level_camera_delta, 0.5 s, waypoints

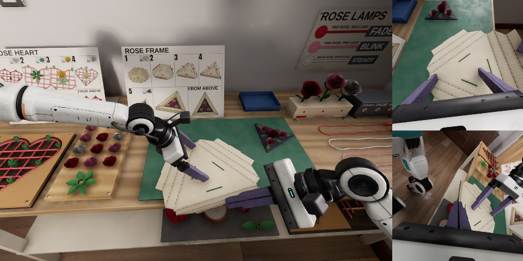R 92 442 192, -72 68 14, -27 -45 85, 2. L 5 483 351, 52 84 16, 29 0 -96, 128. Base. Head 13 44. Camera 1274, 0 70 72, 100 0 0

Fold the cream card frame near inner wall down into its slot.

R493488523462500487501 L498508496497500501500 B500500500
